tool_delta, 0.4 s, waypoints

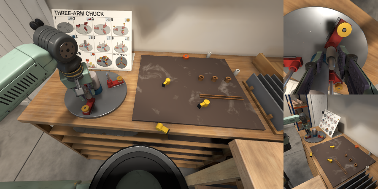R -231 397 331, -9 98 18, -91 0 -42, 31. Camera 1337, 0 78 63, 100 0 0

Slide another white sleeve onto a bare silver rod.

R498500488500500500500
